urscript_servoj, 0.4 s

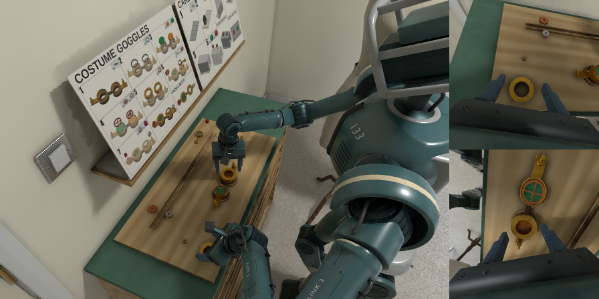R joints 46 11 -52 86 42 -107 115, 464 -50 75, -1 -1 -100, 88 47 -1, 67. L joints 56 68 -99 128 9 -55 -98, 410 243 62, 64 -9 -76, -14 -99 0, 75. Torso joints 444. Base. Camera 196 625 911, 27 -65 -71, -92 -39 0
servoj([0.7960, 0.1886, -0.9152, 1.5028, 0.7356, -1.8748, 2.0018]) # right
rq_move(99) # right
servoj([0.9852, 1.1914, -1.7227, 2.2383, 0.1644, -0.9536, -1.7036]) # left
rq_move(80) # left
set_torso([0.444])
set_base([0.000, 0.000, 0.0000])

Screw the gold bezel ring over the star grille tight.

servoj([0.9076, 0.2610, -1.0815, 1.5046, 0.9017, -1.7751, 1.2217]) # right
servoj([0.9854, 1.1912, -1.7227, 2.2389, 0.1653, -0.9541, -1.7040]) # left
